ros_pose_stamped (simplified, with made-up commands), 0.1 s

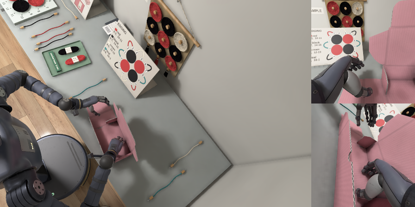R 465 -175 817, 15 -11 -98, 64 77 2, 54, tips 13 12 124, 19 79 124, 4 84 125, -13 85 122, -28 87 109. L 498 62 878, 44 -54 -72, -90 -28 -34, 71, tips 15 -4 124, 21 -89 125, 4 -89 125, -13 -90 121, -28 -91 108. Camera 382 -348 2169, 31 21 -93, 85 -49 17
right_pose: {position: {x: 0.4650, y: -0.1746, z: 0.8173}, orientation: {x: 0.338, y: 0.936, z: -0.024, w: 0.091}}
right_gripper: {position: 0.0540}
right_thumb: {thumb_x: 0.0129, thumb_y: 0.0124, thumb_z: 0.1236}
right_index: {index_x: 0.0194, index_y: 0.0788, index_z: 0.1244}
right_middle: {middle_x: 0.0041, middle_y: 0.0841, middle_z: 0.1250}
right_ring: {ring_x: -0.0127, ring_y: 0.0850, ring_z: 0.1215}
right_little: {little_x: -0.0275, little_y: 0.0866, little_z: 0.1094}
left_pose: {position: {x: 0.4984, y: 0.0625, z: 0.8783}, orientation: {x: 0.708, y: -0.597, z: 0.369, w: 0.070}}
left_gripper: {position: 0.0706}
left_thumb: {thumb_x: 0.0155, thumb_y: -0.0038, thumb_z: 0.1239}
left_index: {index_x: 0.0208, index_y: -0.0894, index_z: 0.1253}
left_middle: {middle_x: 0.0042, middle_y: -0.0894, middle_z: 0.1250}
left_ring: {ring_x: -0.0126, ring_y: -0.0902, ring_z: 0.1214}
left_little: {little_x: -0.0276, little_y: -0.0912, little_z: 0.1083}

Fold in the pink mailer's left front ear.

right_pose: {position: {x: 0.4639, y: -0.1773, z: 0.7971}, orientation: {x: 0.336, y: 0.938, z: -0.021, w: 0.084}}
right_gripper: {position: 0.0580}
right_thumb: {thumb_x: 0.0153, thumb_y: 0.0109, thumb_z: 0.1246}
right_index: {index_x: 0.0209, index_y: 0.0838, index_z: 0.1250}
right_middle: {middle_x: 0.0041, middle_y: 0.0843, middle_z: 0.1250}
right_ring: {ring_x: -0.0128, ring_y: 0.0849, ring_z: 0.1215}
right_little: {little_x: -0.0276, little_y: 0.0865, little_z: 0.1094}
left_pose: {position: {x: 0.4591, y: 0.0762, z: 0.8813}, orientation: {x: 0.590, y: -0.714, z: 0.371, w: 0.068}}
left_gripper: {position: 0.0707}
left_thumb: {thumb_x: 0.0154, thumb_y: -0.0042, thumb_z: 0.1239}
left_index: {index_x: 0.0209, index_y: -0.0895, index_z: 0.1253}
left_ring: {ring_x: -0.0126, ring_y: -0.0901, ring_z: 0.1214}
